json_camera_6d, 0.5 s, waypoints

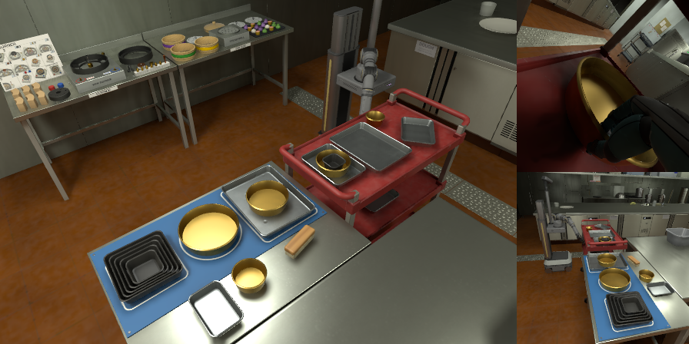R 713 -87 2225, 10 80 59, 58 44 -69, 0, tips 13 28 105, 16 39 100, 3 40 98. Base. Camera 1990, -5 -75 -66
{"arm": {"position": [0.713, -0.087, 2.225], "rotation": [0.808, -0.411, 0.421, 0.581, 0.440, -0.685], "gripper": 0.000, "thumb": [0.013, 0.028, 0.105], "index": [0.016, 0.039, 0.100], "middle": [0.003, 0.040, 0.098]}, "base": [0.000, 0.000, 0.000]}

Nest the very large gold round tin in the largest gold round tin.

{"arm": {"position": [0.712, -0.101, 2.213], "rotation": [0.808, -0.417, 0.417, 0.566, 0.351, -0.746], "gripper": 0.000, "thumb": [0.012, 0.051, 0.095], "index": [0.017, 0.026, 0.091], "middle": [0.006, 0.028, 0.088]}, "base": [0.000, 0.000, 0.000]}
